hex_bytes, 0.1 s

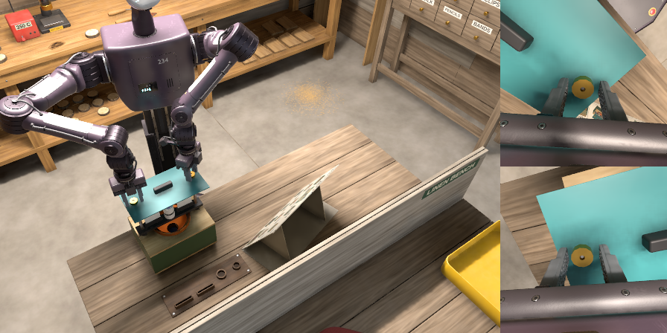R -413 1178 947, 0 100 0, 91 0 42, 40. L -224 1178 1070, 0 100 0, 34 0 94, 40. Base. Camera 2231, -1 73 68, 100 1 0

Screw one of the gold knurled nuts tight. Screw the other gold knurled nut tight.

8048027D9800800800A328017FE7D7800800800A3A800800800
